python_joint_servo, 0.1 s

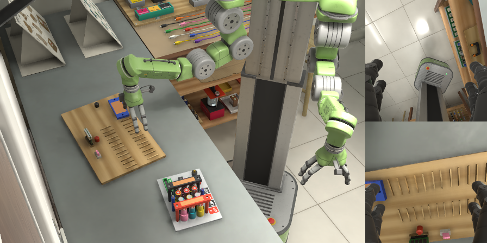R joints 46 -24 87 50 62 -149 -25, 356 -477 107, 0 1 -100, 76 65 1, 126, tips 19 -77 145, 18 77 145, -18 77 145, -18 -77 145. L joints 11 -16 94 38 112 158 -151, 490 273 160, 0 0 -100, 31 -95 0, 126, tips 18 74 147, 18 -74 147, -18 -74 147, -18 74 147. Torso joints 796. Base. Camera 1603 145 1415, -68 -23 -70, -31 95 -1
right.servo_j([0.800, -0.417, 1.513, 0.878, 1.082, -2.608, -0.431])
right.gripper.move(0.126)
right.move_thumb(0.019, -0.077, 0.145)
right.move_index(0.018, 0.077, 0.145)
right.move_middle(-0.018, 0.077, 0.145)
right.move_ring(-0.018, -0.077, 0.145)
left.servo_j([0.185, -0.274, 1.639, 0.664, 1.951, 2.751, -2.635])
left.gripper.move(0.126)
left.move_thumb(0.018, 0.074, 0.147)
left.move_index(0.018, -0.074, 0.147)
left.move_middle(-0.018, -0.074, 0.147)
left.move_ring(-0.018, 0.074, 0.147)
torso.move(0.796)
base.move(0.000, 0.000, 0.000)

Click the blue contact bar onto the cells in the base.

right.servo_j([0.940, -0.354, 1.404, 0.916, 1.049, -2.583, -0.612])
right.move_thumb(0.019, -0.078, 0.145)
right.move_index(0.018, 0.077, 0.146)
right.move_middle(-0.018, 0.076, 0.145)
left.servo_j([0.185, -0.273, 1.638, 0.665, 1.950, 2.750, -2.634])
